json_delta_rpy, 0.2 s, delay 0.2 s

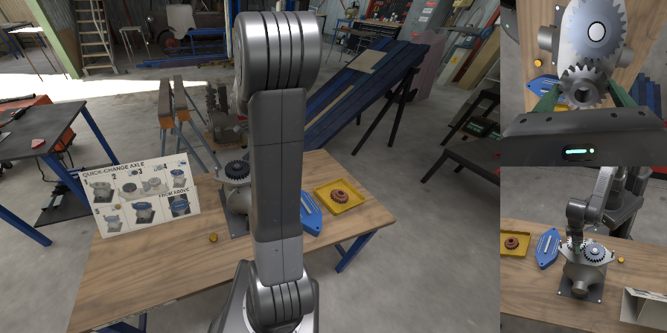R 504 151 312, 0 0 -100, 62 78 0, 86. Camera -87 23 793, 72 20 -67, 27 -96 0

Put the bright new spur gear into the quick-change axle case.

{"arm": {"position": {"x": 0.4, "y": 1.0, "z": -4.4}, "grip": 0.69}}
